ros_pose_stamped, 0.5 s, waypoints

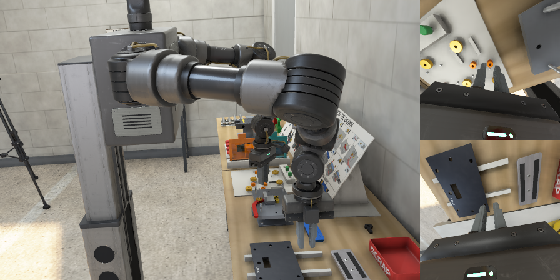R 440 -278 95, 0 0 -100, 100 1 0, 16. L 401 200 43, 0 0 -100, -64 -77 0, 17. Base. Camera 232 -1069 637, -1 95 -32, 100 -1 -6
right_pose: {position: {x: 0.4398, y: -0.2781, z: 0.0952}, orientation: {x: -0.705, y: -0.709, z: -0.001, w: 0.001}}
right_gripper: {position: 0.0162}
left_pose: {position: {x: 0.4009, y: 0.2003, z: 0.0429}, orientation: {x: 0.941, y: -0.339, z: -0.001, w: 0.001}}
left_gripper: {position: 0.0174}
base: {forward: 0.0000, left: 0.0000, turn_left: 0.000}

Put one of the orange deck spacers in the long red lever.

right_pose: {position: {x: 0.4397, y: -0.2775, z: 0.0954}, orientation: {x: -0.705, y: -0.709, z: -0.001, w: 0.001}}
left_pose: {position: {x: 0.4005, y: 0.2001, z: 0.0257}, orientation: {x: 0.941, y: -0.340, z: -0.001, w: 0.001}}
left_gripper: {position: 0.0199}
base: {forward: -0.0001, left: 0.0000, turn_left: 0.000}
